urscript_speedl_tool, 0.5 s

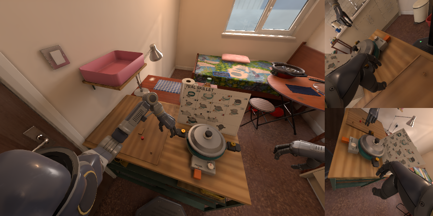R 524 481 173, 0 100 0, -65 -1 76, 39, tips 15 20 124, 24 74 126, 6 74 125, -10 40 66, -21 38 60. L 26 561 368, 0 100 0, -87 0 50, 52, tips 15 -13 124, 24 -80 126, 6 -80 125, -10 -40 66, -21 -39 60. Base. Camera 674, 0 69 72, 100 0 0

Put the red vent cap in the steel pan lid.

speedl(in_tool([0.000, 0.000, 0.000, 0.00, 0.00, 0.00]), a=5) # right
rq_move(151) # right
set_thumb([0.000, 0.000, 0.000]) # right
set_index([0.000, 0.000, 0.000]) # right
set_middle([0.000, 0.000, 0.000]) # right
set_ring([0.000, 0.000, 0.000]) # right
set_little([0.000, 0.000, 0.000]) # right
speedl(in_tool([0.092, 0.210, 0.073, 0.01, -0.01, -0.34]), a=5) # left
rq_move(117) # left
set_thumb([0.000, 0.000, 0.000]) # left
set_index([0.000, 0.000, 0.000]) # left
set_middle([0.000, 0.000, 0.000]) # left
set_ring([0.000, 0.000, 0.000]) # left
set_little([0.000, 0.000, 0.000]) # left
set_base([0.000, 0.000, 0.000])
